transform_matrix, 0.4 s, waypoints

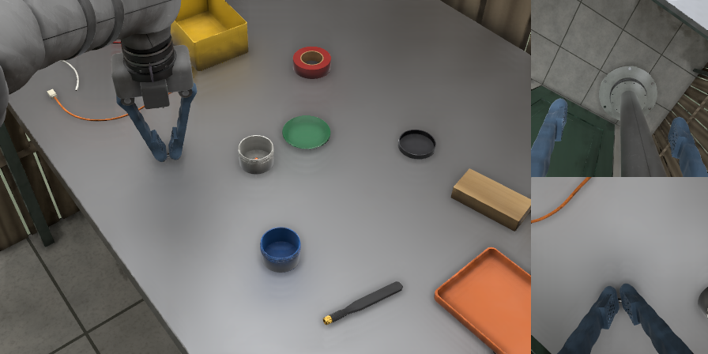R 703 -180 22, 0 0 -100, 33 -94 0, 3. L 340 1 284, 0 0 -100, -39 -92 0, 124. Camera 44 -453 713, 66 13 -74, 16 -99 -3
right matrix: 0.943 0.333 0.001 0.703 0.333 -0.943 -0.001 -0.180 0.000 0.001 -1.000 0.022; gripper: 0.003
left matrix: 0.920 -0.392 -0.001 0.340 -0.392 -0.920 -0.001 0.001 0.000 0.001 -1.000 0.284; gripper: 0.124

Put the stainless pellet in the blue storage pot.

right matrix: 0.943 0.332 0.001 0.703 0.332 -0.943 -0.002 -0.181 0.000 0.002 -1.000 0.057; gripper: 0.005
